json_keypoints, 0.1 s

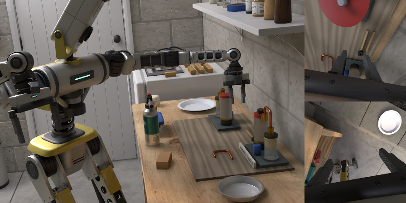R 339 -360 346, 22 -1 -97, -9 -100 -1, 110. L 412 626 170, 19 -18 -97, 70 71 0, 40. Base. Camera 1368 -1006 772, -64 71 -29, 75 65 -8
{"right": {"points": [312.6, -358.3, 463.1, 345.0, -295.3, 346.5, 333.6, -424.8, 345.8]}, "left": {"points": [389.6, 648.2, 285.3, 433.2, 647.5, 169.6, 390.9, 604.9, 169.5]}, "base": [0.0, 0.0, 0.000]}

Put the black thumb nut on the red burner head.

{"right": {"points": [312.4, -358.3, 463.1, 344.9, -295.3, 346.5, 333.5, -424.8, 345.8]}, "left": {"points": [408.6, 639.2, 252.2, 459.1, 637.6, 139.2, 421.9, 590.4, 139.3]}}
